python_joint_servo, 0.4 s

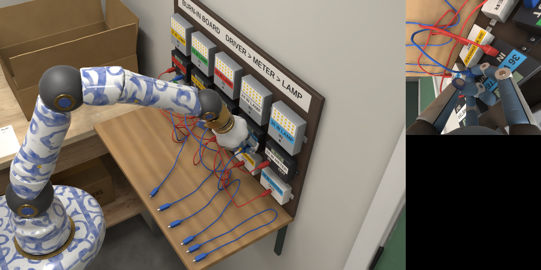R joints 23 18 7 98 13 34 -26, 618 -134 159, 54 0 -84, 84 0 54, 18, tips 0 28 101, 11 -2 142, -11 -1 142. Torso joints 527. Base. Camera 25 -831 1053, 40 61 -68, 85 -53 2
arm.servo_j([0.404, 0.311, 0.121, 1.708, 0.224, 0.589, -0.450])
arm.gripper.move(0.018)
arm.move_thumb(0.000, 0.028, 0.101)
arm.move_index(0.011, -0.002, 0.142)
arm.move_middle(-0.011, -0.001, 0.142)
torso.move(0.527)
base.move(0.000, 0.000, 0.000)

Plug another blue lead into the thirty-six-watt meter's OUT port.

arm.servo_j([0.401, 0.316, 0.120, 1.703, 0.223, 0.586, -0.447])
arm.gripper.move(0.030)
arm.move_thumb(0.000, 0.027, 0.099)
arm.move_index(0.021, 0.005, 0.142)
arm.move_middle(-0.021, 0.006, 0.142)
